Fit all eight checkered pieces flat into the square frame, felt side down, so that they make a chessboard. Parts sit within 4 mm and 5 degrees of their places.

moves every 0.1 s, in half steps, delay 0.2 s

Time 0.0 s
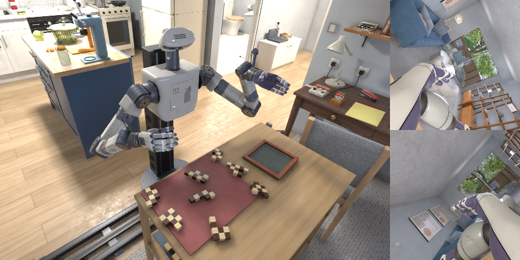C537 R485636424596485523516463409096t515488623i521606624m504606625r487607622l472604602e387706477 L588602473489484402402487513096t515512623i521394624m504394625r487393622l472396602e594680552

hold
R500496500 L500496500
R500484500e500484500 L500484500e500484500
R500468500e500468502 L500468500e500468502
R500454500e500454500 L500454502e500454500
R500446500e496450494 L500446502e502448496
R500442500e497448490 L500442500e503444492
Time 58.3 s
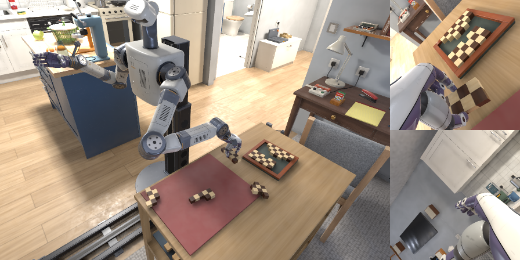C537 R332607519530485406410463477096t515488623i521606624m504606625r487607622l472604602e376677620 L562702473499600500411500455025t515481624i515427625m507455563r490457556l478459551e470655420

L566500538500540498500t501484497
L564500536500542498500
L558500534500540500500t500486497i502514497
L554500530498538500500e564582596
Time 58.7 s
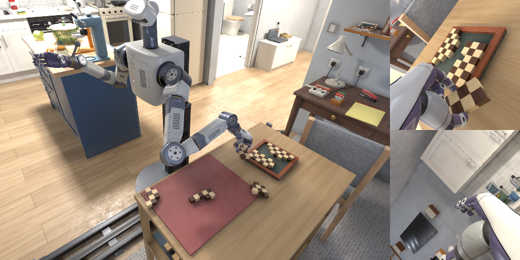C537 R332607519530485406410463477096t515488623i521606624m504606625r487607622l472604602e376677620 L576702481500600501402500482025t515481624i514427625m507455563r490457556l478459551e489670430

L550500527498536498500e534614656
L548502531500538500500t501484497i502515497e525616698
L548504533500538500500t502481496i503518496e533582699
L550504533500540500500t502480496i503519496e541546677
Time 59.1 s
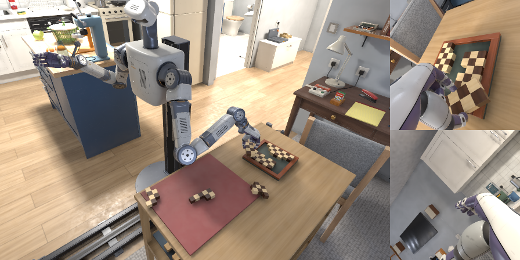C537 R332607518530485406410463477096t515488623i521606624m504606625r487607622l472604602e376677620 L586702486500600501400500510025t515481624i515427625m507455563r490457556l478459551e498690458

L550506531498540500500e544522651
L548506529498540500500t502479496i502520495e546504629
L546508527498540500500e545492609
L544506527498540500500e544484591
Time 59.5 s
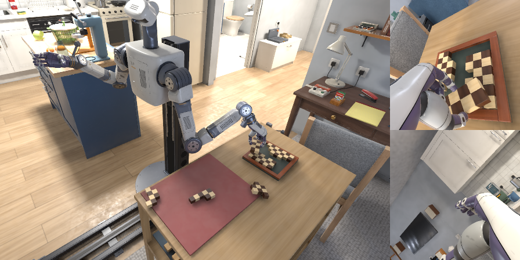C537 R332607519530485406410463477096t515488623i521606624m504606625r487607622l472604602e376677620 L597703493500600501407500537025t515481624i516427626m507455563r490457556l478459551e507696489

L542508527498540500500t502481496i501519495e545480577
L539510523500536500500t502482497i501518496e540480561
L531512518500530500500t502483497i501517496e533480544
L521512511498522498500t502484497i502516497
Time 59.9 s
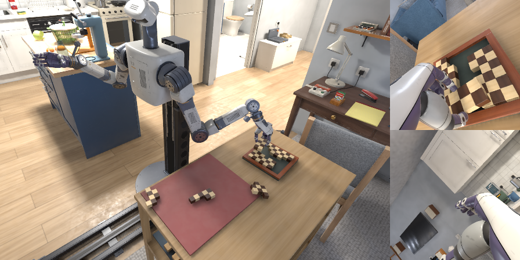C537 R332607519530485406410463477096t515488623i521606624m504606625r487607622l472604602e376677620 L605704498500600501421500561025t515481624i515427625m507455563r490457556l478459551e516692506

L514510507498516498500t501485497i502514497
L506506504t501486497
L502502502500504500500i501513497
Lt501485497i501514497
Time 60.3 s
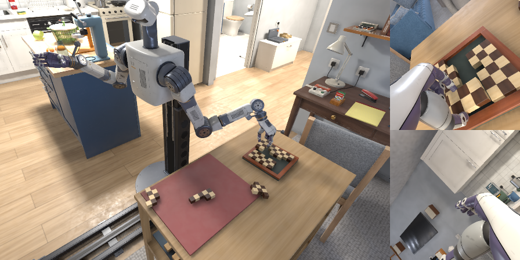C537 R332607519530485406410463477096t515488623i521606624m504606625r487607622l472604602e376677620 L608706500501600500429500570025t516481624i516427626m507455563r490457556l478459551e520689510

Lt501481496i502518496
Lt501478495i502521495
L500504498
L502510498
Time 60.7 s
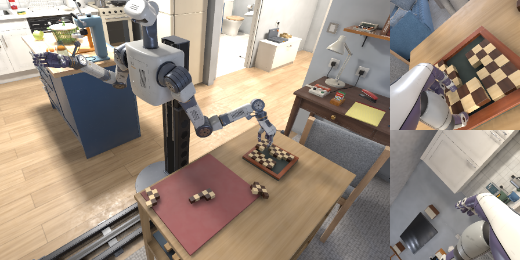C537 R332607519530485406410463477096t515488623i521606624m504606625r487607622l472604602e376677620 L608706500500600500430500571025t515481624i515427625m507455563r490457556l478459551e520689510

L502514498500500502500t501480495i503520495
L502512500t501481496i503519496
L502508500
L500506500
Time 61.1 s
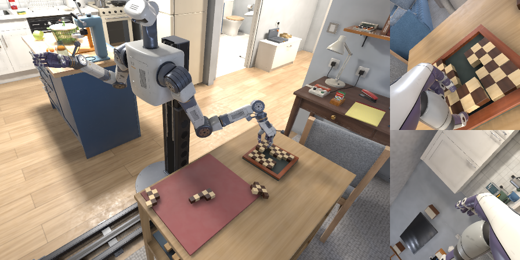C537 R332607519530485406410463477096t515488623i521606624m504606625r487607622l472604602e376677620 L609708500500600500429500571025t515481624i514427625m507455563r490457556l478459551e520690510

L498506498t501482497i503518496
L498506496t500483497i503517496
L500506496
L500506498t500484497
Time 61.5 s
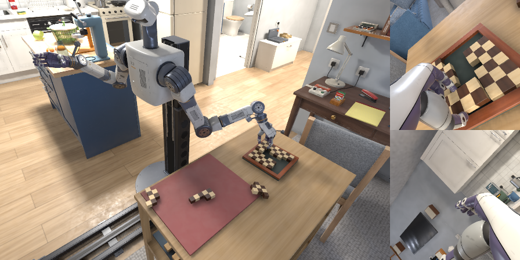C537 R332607519530485406410463477096t515488623i521606624m504606625r487607622l472604602e376677620 L609710500500600500429500571025t515481624i515427625m507455563r490457556l478459551e519690510

L500508500t501483496
L500510500
L500510500t502481496i502518496
L500510502t502479496i502519496
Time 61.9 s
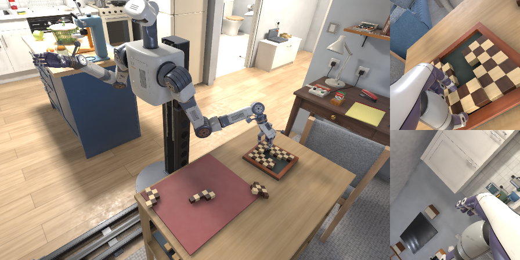C537 R332607519530485406410463477096t515488623i521606624m504606625r487607622l472604602e376677620 L609711499500600500429500571025t514481624i515427625m507455563r490457556l478459551e519690509

L500508504t502478495i502521495
hold
Lt502480496i502520495
Lt502481496i503519495
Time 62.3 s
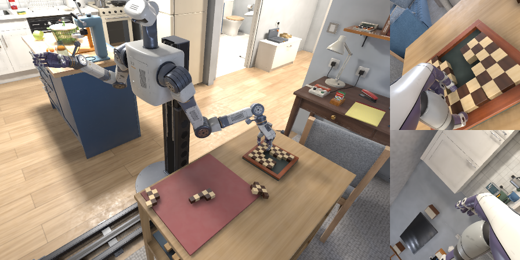C537 R332607519530485406410463477096t515488623i521606624m504606625r487607622l472604602e376677620 L609713500500600500429500571025t515481624i515426625m507455563r490457556l478459551e518690510

Lt502482497i503518496
Lt501488498i502512498
Lt500496500i500503500
Lt500501500i499499500
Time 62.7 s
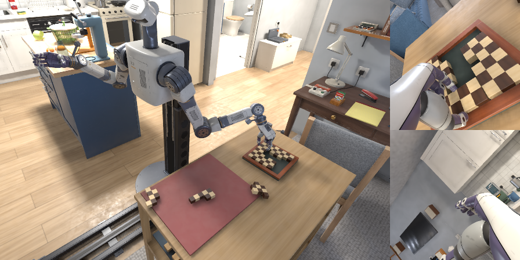C537 R332607519530485406410463477096t515488623i521606624m504606625r487607622l472604602e376677620 L609713500500600500429500571025t515481624i516427625m507455563r490457556l478459551e518690510

Lt500503500i499497500
Lt500505500i500495500m500500501
Lt500505500i500494500m500501505r500502504l500501504
Lt500503500i500497500m500502507r500501504l500501503
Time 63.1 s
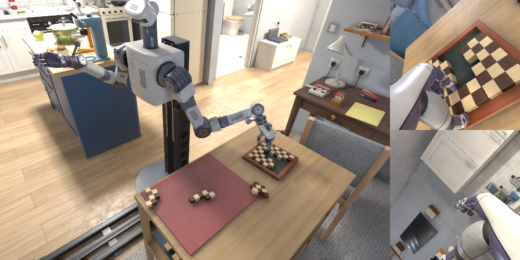C537 R332607519530485406410463477096t515488623i521606624m504606625r487607622l472604602e376677620 L609713500500600500429500571029t515484625i515424626m507455563r490457556l478459551e518690510

Lm500501507r500501507l501503504
Lt500499500m500500506r500501505l501501504
Lr500501505l501500504
L500496500r500500502
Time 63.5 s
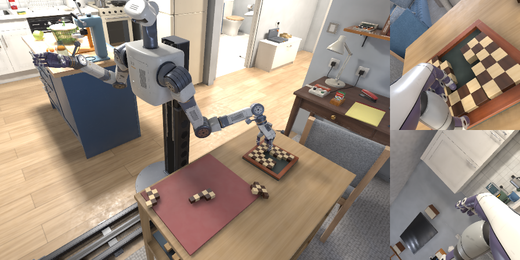C537 R332607519530485406410463477096t515488623i521606624m504606625r487607622l472604602e376677620 L609713500500600500429500571034t515487625i515420626m507457572r490459563l479461557e518690510

L500484500r500500501l500500502
L498470498500498500500
L494460496498490502500
L487458489496480502500
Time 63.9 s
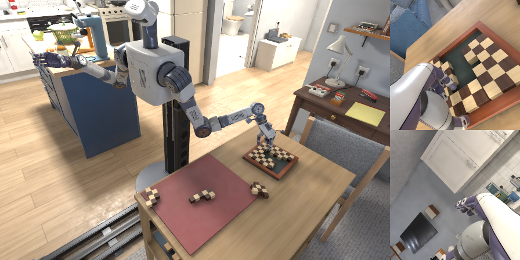C537 R332607519530485406410463477096t515488623i521606624m504606625r487607622l472604602e376677620 L609711500500600500429500571033t515487625i515420626m507457574r490460566l479461559e519690510

L475462478496468504500e484514465
L466470468494462506500e473520452
L458476461494460506500e465520446
L458482461494462504500e459518447
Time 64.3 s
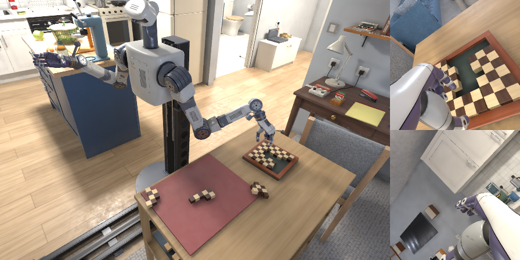C537 R332607519530485406410463477096t515488623i521606624m504606625r487607622l472604602e376677620 L604702496498600496417500555033t515487625i515420626m507457574r490460566l479461560e516692504

L456486461494462504500e456516443
L457490459492462503500
L455492459492462503500
L455492459492462503500
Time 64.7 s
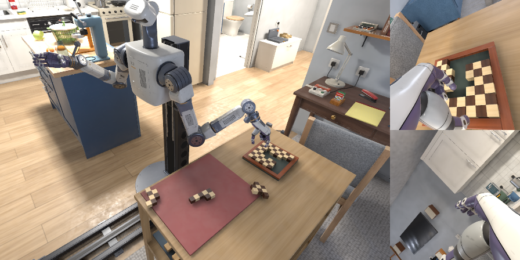C537 R332607519530485406410463477096t515488623i521606624m504606625r487607622l472604602e376677620 L595699488498600490405501531033t515487625i515420626m507457574r490460566l479461560e507696493

L454492461494460502500
L455494459494460502500
L455496459492462501500
L455496459492462501500
